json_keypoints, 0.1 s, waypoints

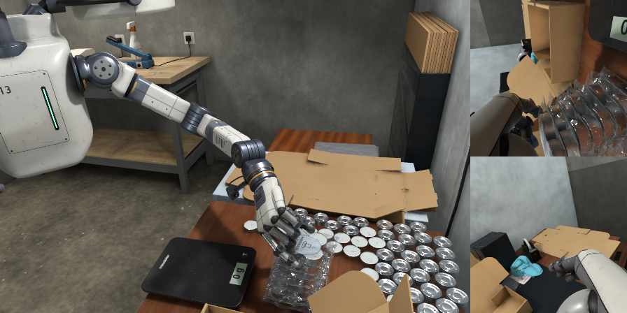R 483 -53 331, 38 71 -60, 90 -42 7, 96, tips 15 -12 123, 21 106 124, 4 106 125, -13 107 122, -28 104 102. L 570 430 113, 63 52 -58, -64 77 0, 61, tips 15 5 124, 15 -99 124, 6 -44 74, -10 -40 66, -21 -39 60. Camera 975 127 570, -81 36 -46, 43 90 -8
{"right": {"points": [438.2, -137.7, 403.0, 431.1, -28.4, 327.1, 535.9, -77.6, 335.0], "thumb": [14.9, -12.0, 123.1], "index": [21.1, 105.6, 124.2], "middle": [3.9, 106.3, 125.3], "ring": [-12.6, 106.7, 121.6], "little": [-28.2, 104.3, 102.2]}, "left": {"points": [494.8, 367.4, 183.1, 544.0, 460.9, 113.2, 595.8, 398.5, 113.3], "thumb": [15.2, 4.8, 123.7], "index": [15.4, -98.7, 124.2], "middle": [6.1, -43.8, 74.1], "ring": [-9.7, -40.1, 66.1], "little": [-21.5, -39.1, 59.7]}}

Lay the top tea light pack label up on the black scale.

{"right": {"points": [438.1, -137.9, 403.0, 431.0, -28.5, 327.1, 535.7, -77.8, 335.0]}, "left": {"points": [494.7, 367.4, 183.1, 548.6, 454.9, 112.9, 591.2, 404.5, 113.8], "thumb": [15.2, -9.4, 125.3], "index": [15.3, -82.8, 126.3], "middle": [6.1, -43.8, 71.1], "ring": [-9.8, -40.0, 63.1], "little": [-21.0, -39.1, 57.2]}}
